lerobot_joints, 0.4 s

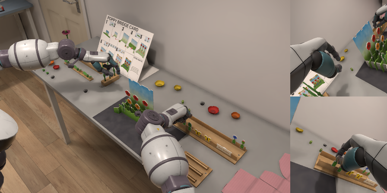R joints 111 26 -83 104 15 -74 78, 868 71 65, 46 5 -89, 88 8 46, 0, tips 27 76 142, 31 89 156, 9 55 93. L joints 94 92 -57 110 95 -32 -4, 721 492 151, 35 -13 -93, -86 33 -38, 0, tips 24 -60 149, 30 -96 155, 8 -54 93. Torso joints 290. Base. Camera 322 -577 922, 37 67 -64, 85 -52 -4
{"right_j1.pos": 111.0, "right_j2.pos": 26.2, "right_j3.pos": -82.6, "right_j4.pos": 103.9, "right_j5.pos": 15.3, "right_j6.pos": -74.4, "right_j7.pos": 78.3, "right_grip.pos": 0, "right_thumb_x.pos": 26.7, "right_thumb_y.pos": 75.9, "right_thumb_z.pos": 141.6, "right_index_x.pos": 31.3, "right_index_y.pos": 89.2, "right_index_z.pos": 156.0, "right_middle_x.pos": 8.7, "right_middle_y.pos": 54.8, "right_middle_z.pos": 92.8, "left_j1.pos": 93.8, "left_j2.pos": 91.7, "left_j3.pos": -56.6, "left_j4.pos": 110.5, "left_j5.pos": 94.7, "left_j6.pos": -31.9, "left_j7.pos": -4.0, "left_grip.pos": 0, "left_thumb_x.pos": 23.8, "left_thumb_y.pos": -59.7, "left_thumb_z.pos": 148.9, "left_index_x.pos": 29.7, "left_index_y.pos": -96.3, "left_index_z.pos": 155.0, "left_middle_x.pos": 8.4, "left_middle_y.pos": -54.3, "left_middle_z.pos": 92.9, "t1.pos": 289.7, "forward.pos": 0.0, "left.pos": 0.0, "turn_left.pos": 0.0}

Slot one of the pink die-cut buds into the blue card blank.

{"right_j1.pos": 112.5, "right_j2.pos": 25.7, "right_j3.pos": -82.8, "right_j4.pos": 112.2, "right_j5.pos": 14.9, "right_j6.pos": -82.2, "right_j7.pos": 80.8, "right_grip.pos": 0, "right_thumb_x.pos": 28.8, "right_thumb_y.pos": 74.4, "right_thumb_z.pos": 140.6, "right_index_x.pos": 31.0, "right_index_y.pos": 85.2, "right_index_z.pos": 155.5, "right_middle_x.pos": 8.7, "right_middle_y.pos": 54.5, "right_middle_z.pos": 92.1, "left_j1.pos": 93.8, "left_j2.pos": 91.6, "left_j3.pos": -56.6, "left_j4.pos": 110.4, "left_j5.pos": 94.8, "left_j6.pos": -31.9, "left_j7.pos": -4.1, "left_grip.pos": 0, "left_thumb_x.pos": 24.0, "left_thumb_y.pos": -60.2, "left_thumb_z.pos": 148.9, "left_index_x.pos": 29.7, "left_index_y.pos": -96.5, "left_index_z.pos": 155.0, "left_middle_x.pos": 8.4, "left_middle_y.pos": -54.2, "left_middle_z.pos": 92.9, "t1.pos": 289.1, "forward.pos": 0.1, "left.pos": 0.0, "turn_left.pos": 0.0}
